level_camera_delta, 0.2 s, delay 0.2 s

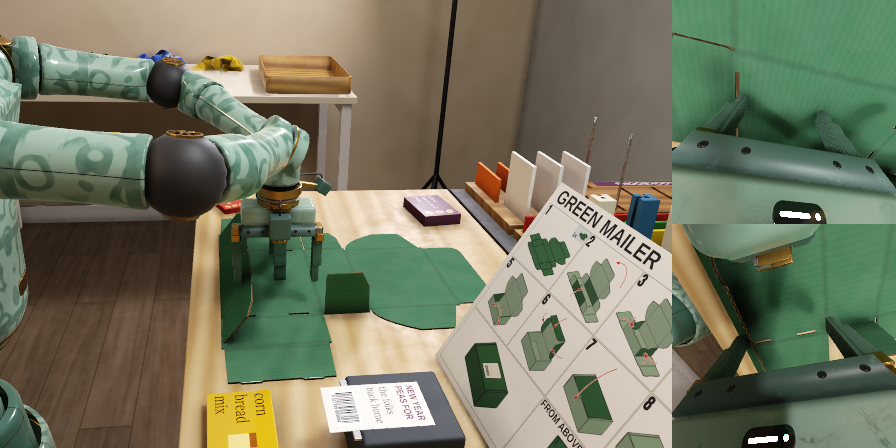R -73 484 937, -1 100 0, 99 1 17, 110. L -83 527 1076, 1 100 0, 17 0 -99, 94. Base. Camera 542, 2 39 92, 100 -4 0

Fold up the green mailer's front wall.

R448464491500500499499 L498515500501501501501 B500500500
